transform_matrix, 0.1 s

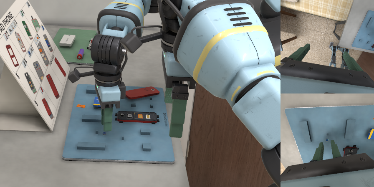R 507 -52 841, -1 0 -100, 20 -98 0, 24. L 382 300 1076, 0 0 -100, 0 -100 0, 110. Base. Camera 479 1017 1467, -5 -89 -45, -100 2 6
right matrix: 0.979 0.205 -0.010 0.507 0.205 -0.979 -0.004 -0.052 -0.011 0.002 -1.000 0.841; gripper: 0.024
left matrix: 1.000 -0.001 0.000 0.382 -0.001 -1.000 -0.001 0.300 0.000 0.001 -1.000 1.076; gripper: 0.110
base: 0.000 0.000 0.000

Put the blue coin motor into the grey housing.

right matrix: 0.988 0.153 -0.010 0.507 0.153 -0.988 -0.004 -0.052 -0.011 0.002 -1.000 0.839; gripper: 0.021
